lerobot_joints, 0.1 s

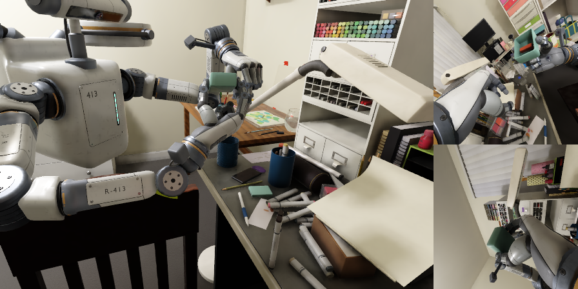R joints 64 41 -71 89 40 44 166, 489 -31 1157, -32 56 76, 86 50 0, 46, tips 15 15 124, 24 76 125, 6 77 126, -10 42 56, -22 42 51. L joints 74 35 -30 106 64 -89 20, 500 91 1103, 27 -21 -94, -80 50 -34, 9, tips 15 -30 124, 15 -64 126, 6 -43 74, -10 -40 66, -21 -40 59. Torso joints 492. Camera 692 -516 1247, -37 84 -39, 91 41 3
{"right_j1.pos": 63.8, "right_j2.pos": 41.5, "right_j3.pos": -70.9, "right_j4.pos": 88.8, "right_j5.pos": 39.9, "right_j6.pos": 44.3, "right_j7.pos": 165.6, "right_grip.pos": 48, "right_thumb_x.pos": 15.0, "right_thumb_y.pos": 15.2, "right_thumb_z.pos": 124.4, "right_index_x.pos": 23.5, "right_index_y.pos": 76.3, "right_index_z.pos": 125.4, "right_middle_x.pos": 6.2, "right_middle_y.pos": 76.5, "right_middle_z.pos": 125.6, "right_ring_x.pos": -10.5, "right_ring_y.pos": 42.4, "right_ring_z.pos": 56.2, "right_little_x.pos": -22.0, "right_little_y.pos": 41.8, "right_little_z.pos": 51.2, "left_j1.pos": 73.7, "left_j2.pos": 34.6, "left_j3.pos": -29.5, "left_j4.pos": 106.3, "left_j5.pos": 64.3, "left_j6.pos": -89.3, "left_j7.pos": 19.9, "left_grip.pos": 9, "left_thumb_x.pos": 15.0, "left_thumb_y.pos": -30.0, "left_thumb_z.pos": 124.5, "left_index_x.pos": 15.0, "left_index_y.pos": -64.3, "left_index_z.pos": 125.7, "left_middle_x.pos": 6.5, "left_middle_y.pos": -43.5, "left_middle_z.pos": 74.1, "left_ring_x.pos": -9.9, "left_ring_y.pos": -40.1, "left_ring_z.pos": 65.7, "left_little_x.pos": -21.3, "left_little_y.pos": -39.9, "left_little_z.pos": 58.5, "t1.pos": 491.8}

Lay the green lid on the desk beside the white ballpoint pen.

{"right_j1.pos": 63.8, "right_j2.pos": 41.4, "right_j3.pos": -70.9, "right_j4.pos": 88.8, "right_j5.pos": 39.9, "right_j6.pos": 44.3, "right_j7.pos": 165.6, "right_grip.pos": 33, "right_thumb_x.pos": 16.9, "right_thumb_y.pos": 44.2, "right_thumb_z.pos": 117.5, "right_index_x.pos": 22.7, "right_index_y.pos": 60.7, "right_index_z.pos": 122.3, "right_middle_x.pos": 5.4, "right_middle_y.pos": 61.2, "right_middle_z.pos": 121.0, "right_ring_x.pos": -10.6, "right_ring_y.pos": 42.6, "right_ring_z.pos": 55.9, "right_little_x.pos": -21.3, "right_little_y.pos": 41.0, "right_little_z.pos": 50.8, "left_j1.pos": 65.0, "left_j2.pos": 39.6, "left_j3.pos": -30.8, "left_j4.pos": 113.9, "left_j5.pos": 53.7, "left_j6.pos": -88.2, "left_j7.pos": 31.5, "left_grip.pos": 9, "left_thumb_x.pos": 15.1, "left_thumb_y.pos": -29.8, "left_thumb_z.pos": 124.5, "left_index_x.pos": 15.7, "left_index_y.pos": -63.4, "left_index_z.pos": 125.5, "left_middle_x.pos": 6.4, "left_middle_y.pos": -43.9, "left_middle_z.pos": 74.4, "left_ring_x.pos": -9.9, "left_ring_y.pos": -40.1, "left_ring_z.pos": 65.7, "left_little_x.pos": -21.5, "left_little_y.pos": -38.9, "left_little_z.pos": 59.4, "t1.pos": 491.8}
